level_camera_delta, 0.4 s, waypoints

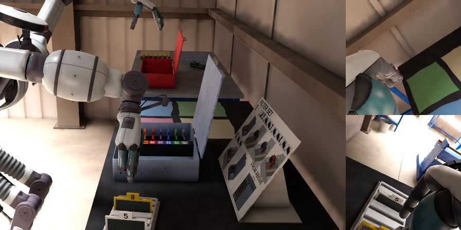R -102 534 996, 1 100 -4, -14 -3 -99, 7, tips 22 39 153, 24 77 155, 9 54 92. L -129 254 2050, 0 100 0, -100 0 -3, 119, tips 21 13 152, 30 -130 154, 6 -130 154. Base. Camera 1535, 1 34 94, 100 -3 0

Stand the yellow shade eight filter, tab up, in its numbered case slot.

R502563494499508500500t500500500i500500499m500500500 L500500500500500500500 B500500500
